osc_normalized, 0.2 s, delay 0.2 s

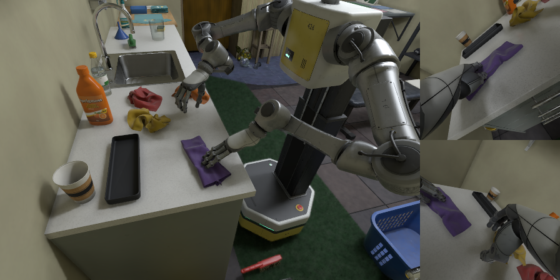R 578 16 1023, 18 11 -98, 86 47 21, 60, tips 12 13 134, 25 89 136, 6 89 135, -12 89 131. L 475 248 918, 3 0 -100, -100 2 -3, 39, tips 30 -104 101, 28 -155 104, 5 -165 111, -19 -157 105. Base. Camera 727 755 1505, -23 -72 -66, -96 28 3

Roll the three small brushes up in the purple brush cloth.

[0.000, 0.000, 0.000, 0.000, 0.000, 0.000, -0.15, 0.000, 0.000, 0.000, 0.000, 0.000, 0.000, 0.000, 0.000, 0.000, 0.000, 0.000, 0.000, -0.021, 0.000, 0.003, 0.000, 0.005, 0.000, 0.27, 0.000, 0.000, 0.000, 0.000, 0.000, 0.000, 0.000, 0.000, 0.000, 0.000, 0.000, 0.000, 0.000, 0.000, 0.000]
